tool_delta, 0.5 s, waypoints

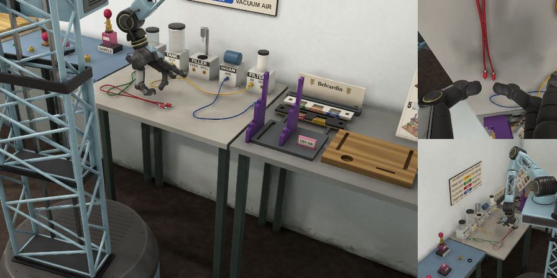R -170 768 1607, 33 93 -14, 63 -11 77, 20, tips 0 -23 158, 30 123 158, 0 20 160, -30 125 157. Camera 830, 1 52 86, 100 -3 0

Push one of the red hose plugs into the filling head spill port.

R509496528497501493494t500503500i500501498m500499500r500500499
